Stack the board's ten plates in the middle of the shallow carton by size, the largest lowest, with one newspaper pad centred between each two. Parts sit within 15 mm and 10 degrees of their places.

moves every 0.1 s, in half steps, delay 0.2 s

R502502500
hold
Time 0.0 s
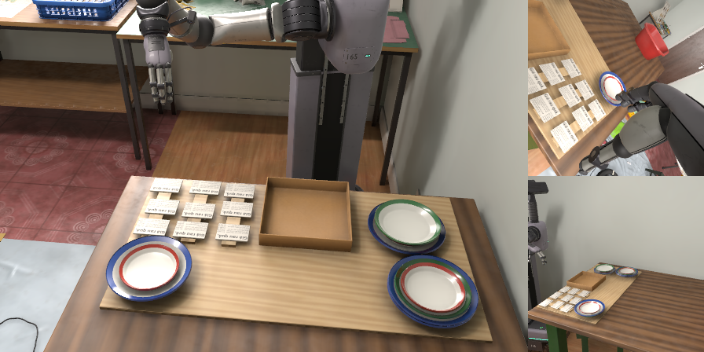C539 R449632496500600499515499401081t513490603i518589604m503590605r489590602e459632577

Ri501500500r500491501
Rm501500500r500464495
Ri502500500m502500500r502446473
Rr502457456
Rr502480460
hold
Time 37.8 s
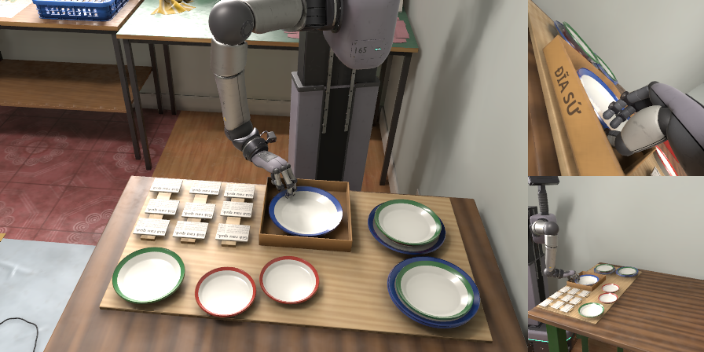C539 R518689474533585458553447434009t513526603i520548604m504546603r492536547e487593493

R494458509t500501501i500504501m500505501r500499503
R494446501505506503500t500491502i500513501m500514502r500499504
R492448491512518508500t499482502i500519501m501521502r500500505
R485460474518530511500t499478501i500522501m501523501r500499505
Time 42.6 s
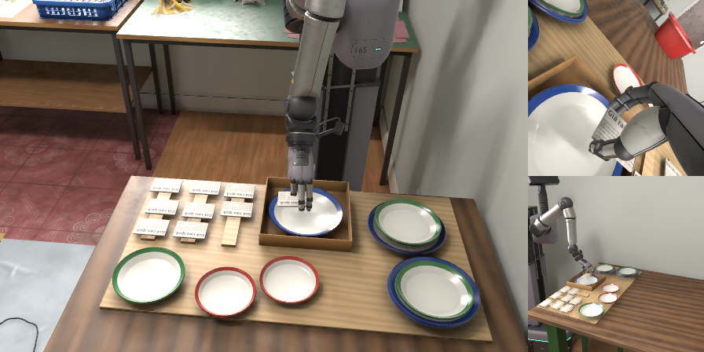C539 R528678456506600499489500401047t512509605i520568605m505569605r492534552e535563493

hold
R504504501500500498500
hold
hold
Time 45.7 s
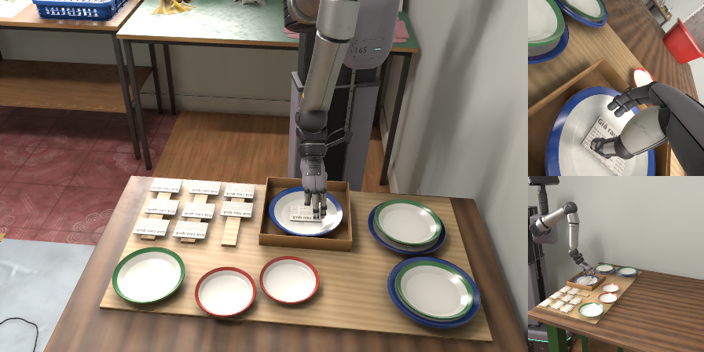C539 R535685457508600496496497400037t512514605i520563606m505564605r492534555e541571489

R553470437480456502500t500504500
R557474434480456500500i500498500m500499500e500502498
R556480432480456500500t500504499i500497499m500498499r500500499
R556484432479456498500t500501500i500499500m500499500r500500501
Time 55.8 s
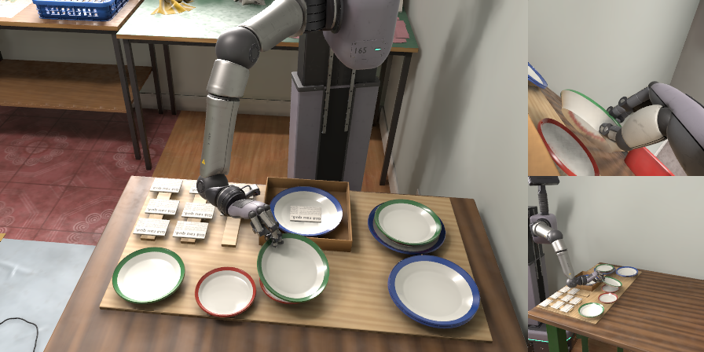C539 R509677421551558436536418455000t514531603i520542605m506542604r492536547e490606490

R499532506534500528500t500513495m498492495
R499528504536500528500
R500524502536500530500t500510497i498494498m499495497e524458489
R502522500536500530500t501504499i499498499m501498499
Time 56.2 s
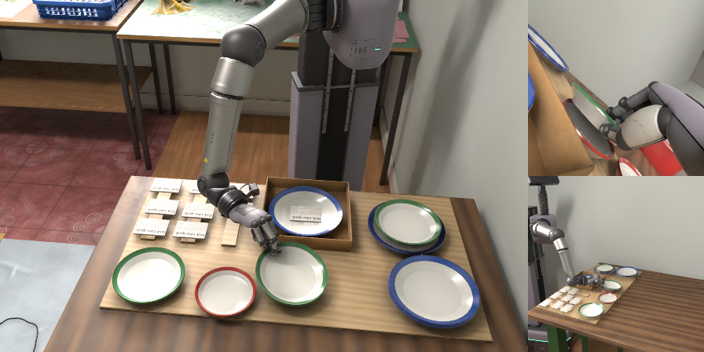C539 R508684422542574447546432443000t513531603i520541605m505542604r492536547e492604488

R502516498534500528500t501500499i500501500m502501500
R502510498524500520500t501499499i500503500m501503500
R502506500512500512500t501499499i501505500m501505500
Rt501499499i501507501m501506501
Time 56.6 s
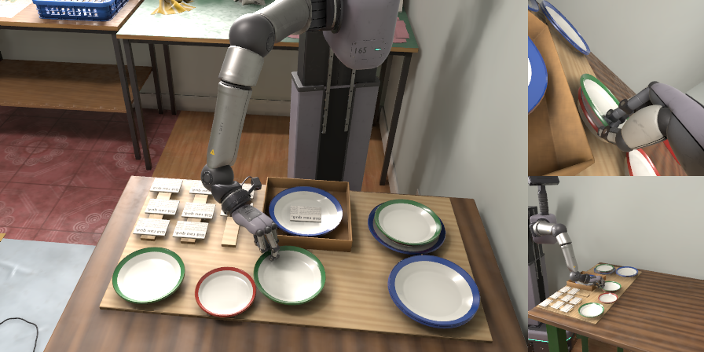C539 R508688423530588464555453431001t513527604i519540605m505542603r492536547e497598486

Rt500496500i502514499m500509501r500499504
Rt499495501i500512499m500507501r500498505
Rt499498501i500507500m499505501r500498506
Rt499502501r500499504
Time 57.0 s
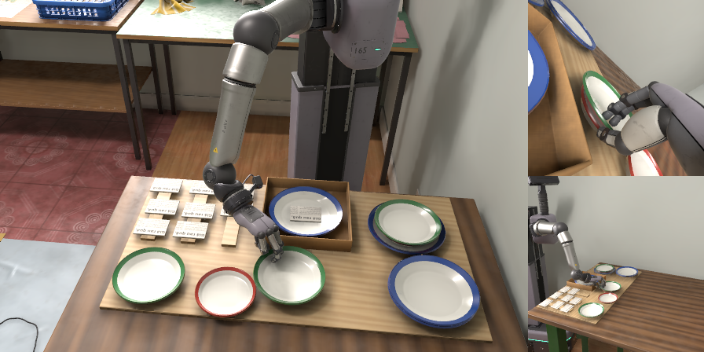C539 R508688423527591467557458430013t514525603i520550605m506550604r492535549e499596485

Rt500503501i500499501r500500503
R500502500r500500502
hold
hold
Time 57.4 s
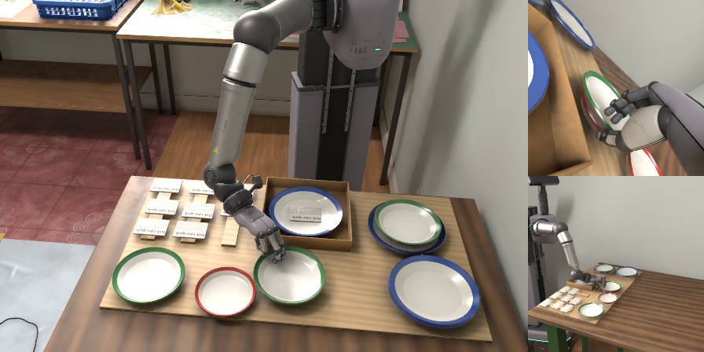C539 R508688423527591467557458430016t513525605i520554606m505553605r492534555e499596485

hold
R495500505
R490500510
R483498518
R480494522
R484478521
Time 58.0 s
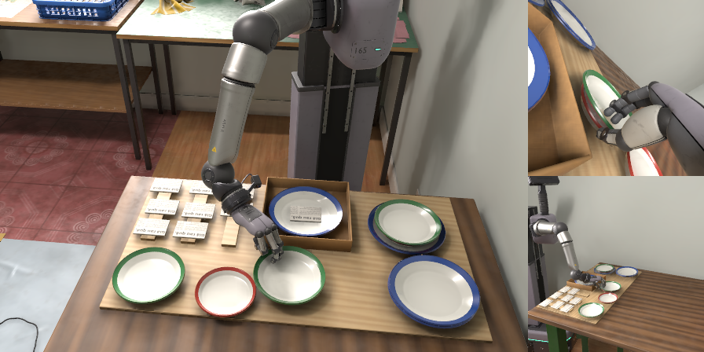C539 R506688423527591467557458430015t513525605i520553606m505553605r492534555e499596485

R494460513t500496500i500504500m500504501
R516454501507492505500t500491500i500509500m500509501
R542456488512484512500m500509500
R577464477518478517500
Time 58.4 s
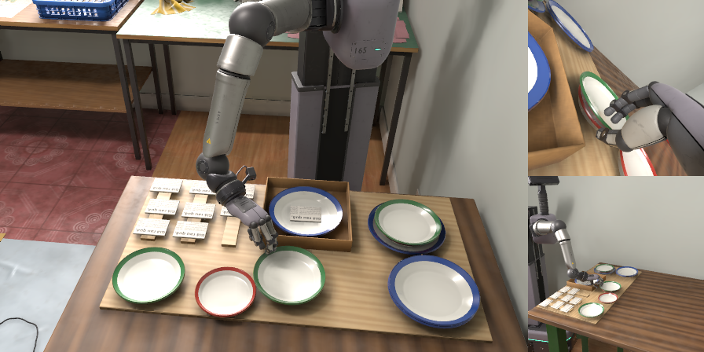C539 R504684426527591467557458430019t513524605i520555606m505555605r492534555e497593487

R606472469520476519500
R626480465520474521500
R631488462518474521500t500499500
R633496462516474521500
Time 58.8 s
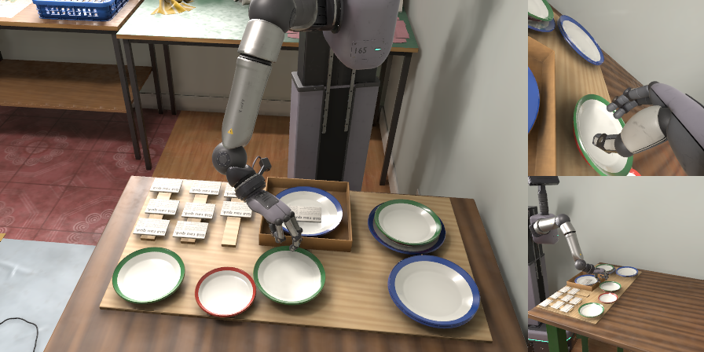C539 R517678423522595479569470434033t513517605i520562606m505563605r492534555e507585485

R635502462516474521500
R636508464514474522500
R636512464514474522500
R634518464512476522500
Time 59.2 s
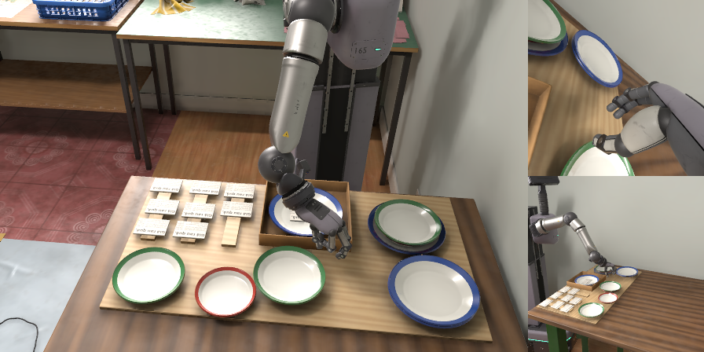C539 R538677417512599492581486443034t513516605i520562606m505563605r492534555e526585482

R630524465512476522500
R612526470511476524500
R590526479508476523500
R555518489505482517500
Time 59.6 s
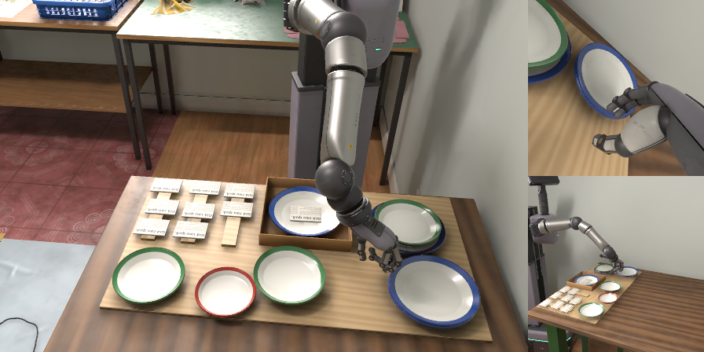C539 R559680411499600501589501455034t513516605i520562606m505563605r492534555e542595480

hold
hold
hold
hold
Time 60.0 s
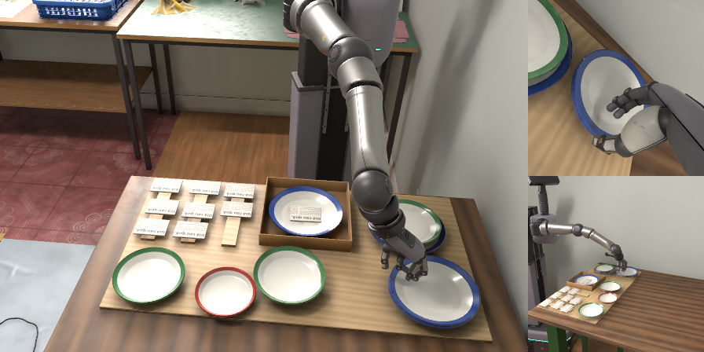C539 R568683409489599504593512464034t513516605i520562606m505563605r492534555e547608481

R500524502
R502542502
R502550502
R502540500
R500524500
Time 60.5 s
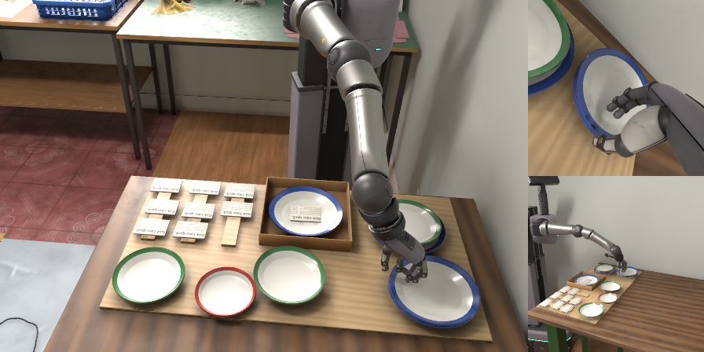C539 R568685409489599504593512464034t513516605i520562606m505563605r492534555e546610481

hold
hold
Rt500503500i500497500m500497500
Rt500507499i499496500
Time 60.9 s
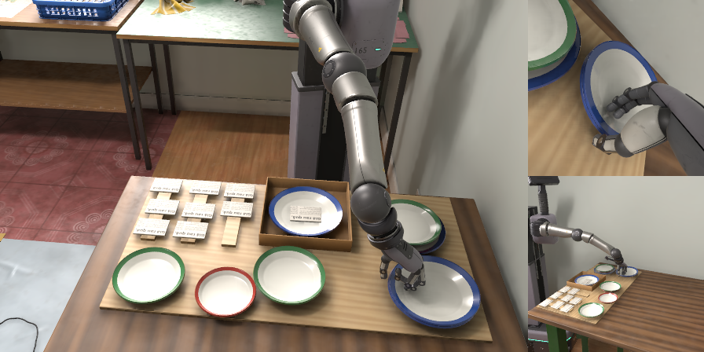C539 R569690409489599504593511464034t513516605i520562606m505563605r492534555e544616481

Rt501516496i499492498m500494498r500500498
Rt500501500i500499500m500499500r500500501
Ri500497500m500497501r500500501
R498502502t500505499i500497500m500497500r500500501
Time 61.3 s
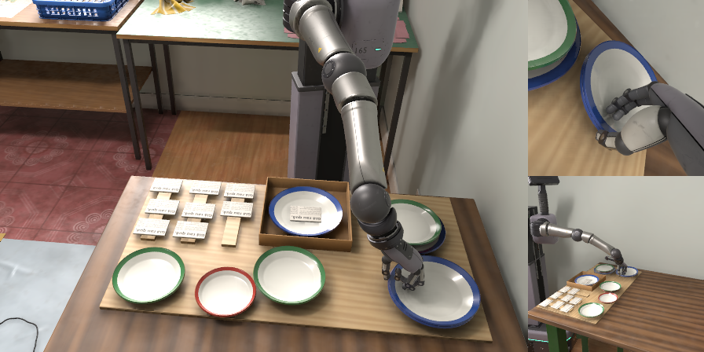C539 R569690409489599504593511464023t513524604i520558605m505559604r492534554e544616481

R496502503t501514496i499492498m500493498r500500497
R494502503500500498500t502522493i499489497m500490496r500500497
R494500503499500496500t502522492i499488496m499487495
R493498503499500494500r500500498
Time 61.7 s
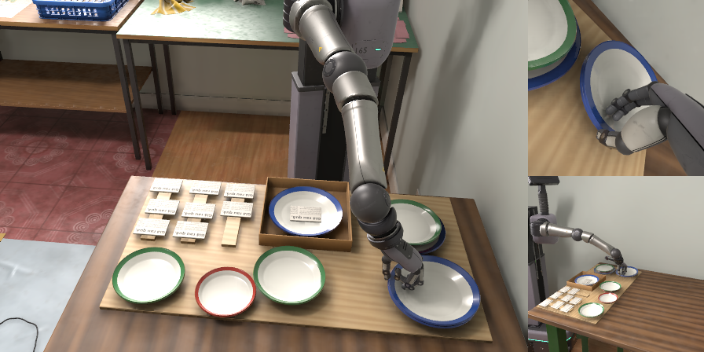C539 R568690409489599504593511464021t513525604i520557605m505559605r492534554e545615481

R493498503499500494500i499487496m499487495r500500498
R494496503r500500498
R494492503497500496500m500486495r500500498
R494490503497500493500
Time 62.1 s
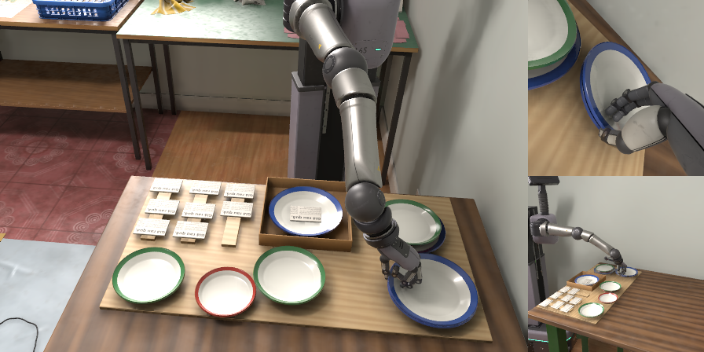C539 R568689409493600503593508464016t512528603i520555605m505558605r492534551e544613480

R497490505495500487500r500500498
R496490503492500481500
R500492502492500479500
R500496500493500483500t502516494i498490497r500501499
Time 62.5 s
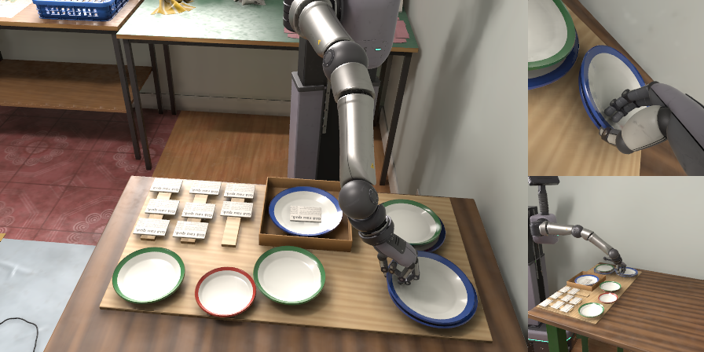C539 R567688410499600500593501464013t513529602i520553604m505555604r492534549e544609480

hold
R502500500500500498500
hold
R502502502t502513495r500501499
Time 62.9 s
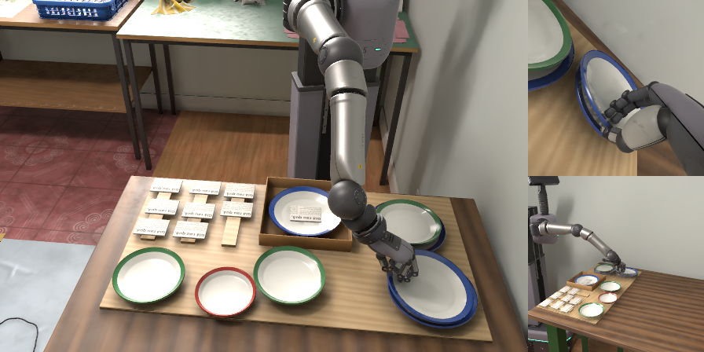C539 R567687409508600497593491464008t513532602i520551604m505553604r492535548e542607479

hold
hold
hold
R500494500495500487500e479490496
R502486500488500472500
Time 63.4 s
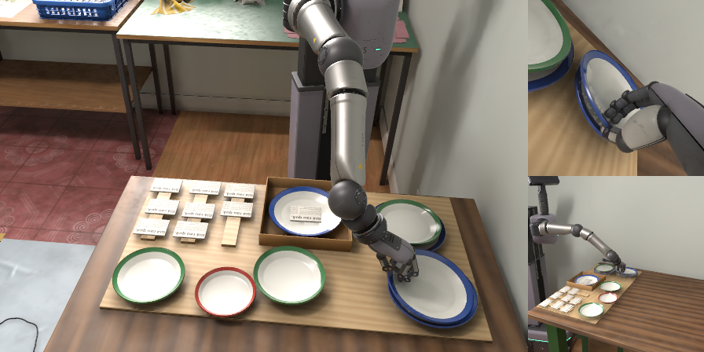C539 R567687409508600497593491464008t513532602i519551604m505553604r492536547e542607479

R502476500484500458500
R504470501483500454500t502514495i499491497m499491496
R508462498483500454500t501512496
R514454497481500455500m500492496
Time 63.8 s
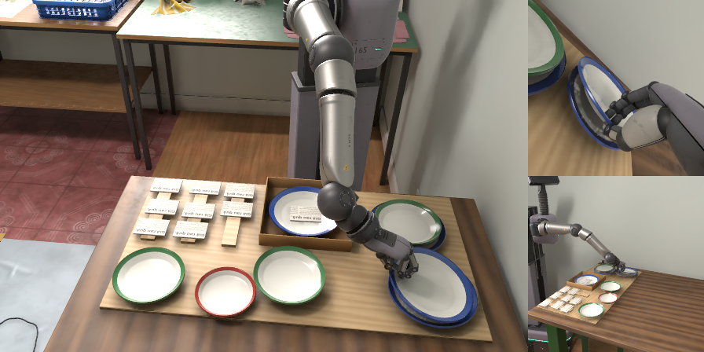C539 R568684409524597491590474465002t514535601i519549603m505550603r492536547e537606479

R521448494481500455500t501513495i499492497m500492496
R527444491481500455500m500494498
R523442492483500452500t501513495i498491497
R515440495483500452500m499493497
